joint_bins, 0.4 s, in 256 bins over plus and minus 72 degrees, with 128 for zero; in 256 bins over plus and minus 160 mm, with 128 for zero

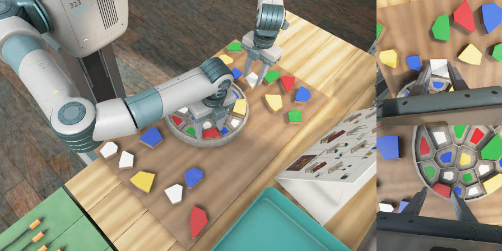R joints 90 11 -88 85 -91 92 -89, 625 25 88, 0 0 -100, 28 96 0, 67. L joints 88 52 -87 107 90 -93 -36, 584 305 85, -1 0 -100, 100 0 -1, 45. Torso joints 673. Base. Camera 917 -363 879, -38 38 -84, 71 70 0

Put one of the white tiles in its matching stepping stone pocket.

128 142 129 132 128 128 175 133 130 113 128 142 130 128 109 71 128 128 128 128
